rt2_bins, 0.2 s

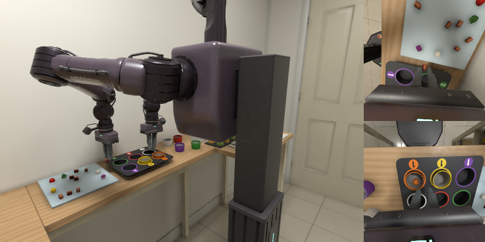R 451 -31 89, 0 7 -100, -2 100 7, 18. L 498 180 87, 0 0 -100, 99 11 0, 11. Base. Camera -316 565 442, 66 -71 -23, -74 -68 -2

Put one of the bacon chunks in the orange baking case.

0 146 91 128 128 128 126 213 118 91 129 128 127 184 232 128 128 128
